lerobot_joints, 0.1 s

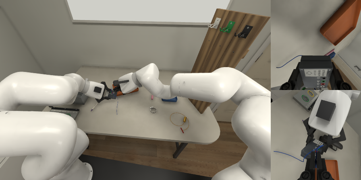R joints 27 17 21 101 54 33 -126, 473 203 1045, 3 79 -62, 73 41 55, 3. L joints -68 -25 50 142 75 71 14, 490 284 970, 39 -64 -66, 82 -8 57, 49. Camera -20 13 1512, 73 11 -68, 15 -99 0
{"right_j1.pos": 26.9, "right_j2.pos": 16.7, "right_j3.pos": 21.5, "right_j4.pos": 101.4, "right_j5.pos": 54.1, "right_j6.pos": 33.4, "right_j7.pos": -125.9, "right_grip.pos": 3, "left_j1.pos": -68.0, "left_j2.pos": -25.3, "left_j3.pos": 49.6, "left_j4.pos": 142.2, "left_j5.pos": 75.3, "left_j6.pos": 70.6, "left_j7.pos": 13.6, "left_grip.pos": 55}

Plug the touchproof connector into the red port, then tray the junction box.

{"right_j1.pos": 26.9, "right_j2.pos": 22.5, "right_j3.pos": 24.8, "right_j4.pos": 96.5, "right_j5.pos": 63.0, "right_j6.pos": 29.1, "right_j7.pos": -123.9, "right_grip.pos": 0, "left_j1.pos": -68.4, "left_j2.pos": -23.7, "left_j3.pos": 47.1, "left_j4.pos": 143.3, "left_j5.pos": 79.7, "left_j6.pos": 72.7, "left_j7.pos": 17.0, "left_grip.pos": 44}
